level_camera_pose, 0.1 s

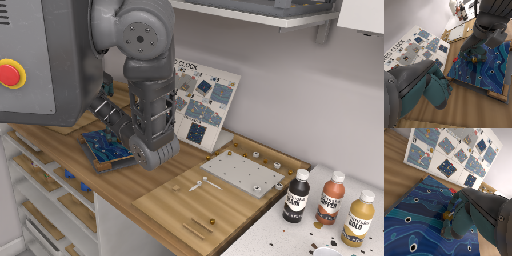R -218 592 1042, 0 100 0, 89 0 46, 15, tips 17 26 107, 21 66 108, 7 45 63, -10 43 56. L -314 498 1183, 0 100 0, -99 0 12, 0, tips 21 -44 80, 17 -48 124, 7 -44 74, -10 -40 66. Base. Camera 1522, 3 45 89, 100 -6 0
R445648511500600500589500546015t500500500i500500500m500500500r500500500 L422625546500600500401500512000t500500500i500500500m500500500r500500500 B500500500

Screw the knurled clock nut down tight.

R446648511500600500584500555015t500499500i499501500m500499503r500499503 Li500500501r500500501
